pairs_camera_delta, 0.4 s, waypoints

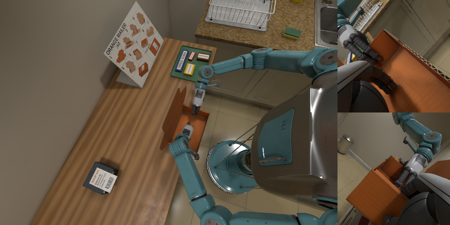R 154 -6 889, -6 64 76, -38 69 -61, 4, tips 16 39 122, 21 57 124, 5 59 124. L 97 127 856, 0 35 94, -37 87 -32, 64, tips 15 -8 124, 21 -86 125, 4 -89 125. Base. Camera 1762, -7 -38 -92

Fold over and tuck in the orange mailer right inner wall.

R: position x=-2 y=+5 z=+2 rotation rx=+14.6 ry=+4.9 rz=-3.6 grip=-4 thumb thumb_x=+4 thumb_y=+30 thumb_z=-15 index index_x=-2 index_y=-20 index_z=-9 middle middle_x=+0 middle_y=-8 middle_z=-3 | L: position x=+1 y=+8 z=+9 rotation rx=+0.3 ry=+0.5 rz=+0.1 grip=+7 thumb thumb_x=+0 thumb_y=+5 thumb_z=+1 index index_x=+0 index_y=-5 index_z=+1 middle middle_x=+0 middle_y=-2 middle_z=+0 | base forward=+0 left=+0 turn_left=+0.0
